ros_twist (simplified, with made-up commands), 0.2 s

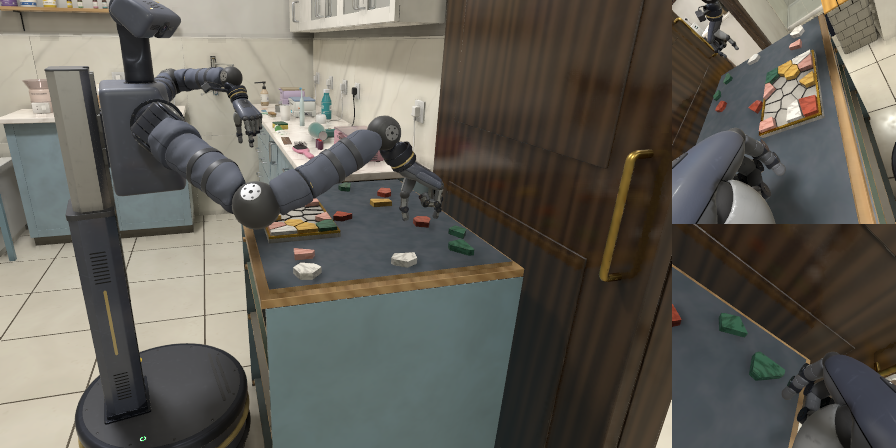R 596 -513 960, 0 0 -100, 97 -24 0, 38, tips 15 10 125, 15 83 126, 6 43 74, -10 40 66, -22 39 60. L 360 165 1024, 0 0 -100, -23 97 0, 40, tips 15 -9 125, 15 -85 126, 7 -44 74, -10 -41 66, -21 -39 60. Base. Camera -26 -1372 1334, 40 84 -36, 91 -42 1

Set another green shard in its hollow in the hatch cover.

right_twist: {linear: {x: 0.204, y: -0.013, z: -0.121}, angular: {x: -0.01, y: -0.04, z: -0.22}}
right_gripper: {position: 0.038}
right_thumb: {thumb_x: 0.000, thumb_y: 0.000, thumb_z: 0.000}
right_index: {index_x: 0.000, index_y: 0.000, index_z: 0.000}
right_middle: {middle_x: 0.000, middle_y: 0.000, middle_z: 0.000}
right_ring: {ring_x: 0.000, ring_y: 0.000, ring_z: 0.000}
right_little: {little_x: 0.000, little_y: 0.000, little_z: 0.000}
left_twist: {linear: {x: 0.000, y: 0.000, z: 0.000}, angular: {x: 0.00, y: 0.00, z: 0.00}}
left_gripper: {position: 0.040}
left_thumb: {thumb_x: 0.000, thumb_y: 0.000, thumb_z: 0.000}
left_index: {index_x: 0.000, index_y: 0.000, index_z: 0.000}
left_middle: {middle_x: 0.000, middle_y: 0.000, middle_z: 0.000}
left_ring: {ring_x: 0.000, ring_y: 0.000, ring_z: 0.000}
left_little: {little_x: 0.000, little_y: 0.000, little_z: 0.000}
cmd_vel: {linear: {x: 0.000, y: 0.000}, angular: {z: 0.00}}
